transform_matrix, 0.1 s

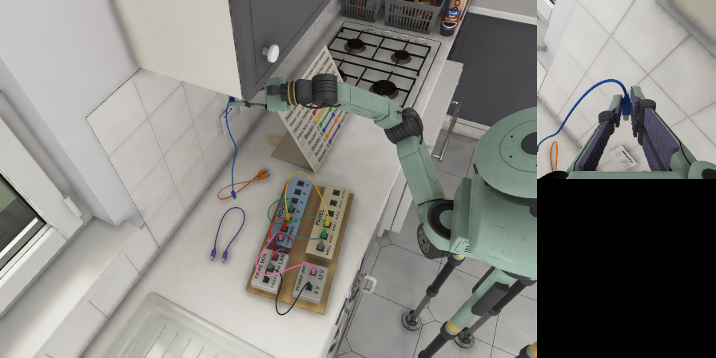R 866 -57 459, 96 19 -19, 27 -72 64, 12. Base. Camera 452 710 1197, 25 -56 -79, -94 -34 -6
matrix: 0.018 0.268 0.963 0.866 0.670 -0.718 0.188 -0.057 0.742 0.642 -0.193 0.459; gripper: 0.012
base: 0.000 0.000 0.000

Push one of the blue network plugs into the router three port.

matrix: 0.012 0.261 0.965 0.868 0.660 -0.728 0.188 -0.052 0.751 0.635 -0.181 0.461; gripper: 0.000
